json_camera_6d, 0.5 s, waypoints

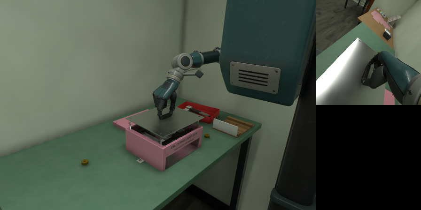R 32 38 906, -3 93 36, -69 24 -68, 28, tips 15 16 124, 14 75 125, 7 43 66, -10 40 59, -21 38 54. Camera 1322, 3 -93 -36
{"arm": {"position": [0.032, 0.038, 0.906], "rotation": [0.725, 0.265, -0.636, -0.689, 0.244, -0.683], "gripper": 0.028, "thumb": [0.015, 0.016, 0.124], "index": [0.014, 0.075, 0.125], "middle": [0.007, 0.043, 0.066], "ring": [-0.010, 0.040, 0.059], "little": [-0.021, 0.038, 0.054]}}

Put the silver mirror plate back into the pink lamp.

{"arm": {"position": [0.030, 0.048, 0.908], "rotation": [0.725, 0.268, -0.634, -0.688, 0.240, -0.685], "gripper": 0.013, "thumb": [0.016, 0.042, 0.118], "index": [0.018, 0.050, 0.118], "middle": [0.007, 0.043, 0.066], "ring": [-0.010, 0.041, 0.058], "little": [-0.020, 0.038, 0.054]}}
